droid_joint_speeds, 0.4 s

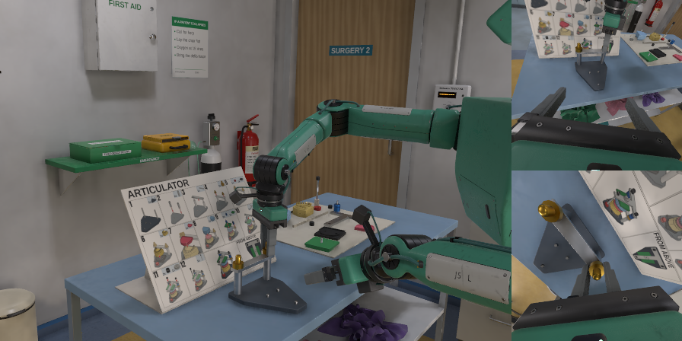R joints 93 21 -108 88 -87 73 -145, 620 -60 99, 1 -1 -100, 51 -86 1, 25. L joints 46 78 -70 135 59 -20 9, 466 193 156, 50 -71 -50, -82 -57 -1, 110. Torso joints 700. Base. Camera 537 1056 540, 10 -97 -21, -99 -11 3

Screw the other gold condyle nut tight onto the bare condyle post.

[0.05, -0.01, -0.06, 0.00, 0.06, -0.05, 1.89, 1.00, 0.00, 0.00, 0.00, 0.00, 0.01, 0.00, 0.00, 0.00, -0.002, 0.000, 0.000, 0.000]
